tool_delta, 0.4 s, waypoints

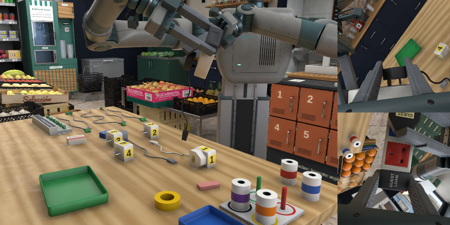R 111 5 793, 86 49 12, 31 -71 64, 55. L 49 47 882, -76 43 -49, -14 63 77, 47. Camera 364, 0 23 97, 100 0 0

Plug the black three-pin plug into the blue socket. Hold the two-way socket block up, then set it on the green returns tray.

R500500500500500500490 L500500500500500500540
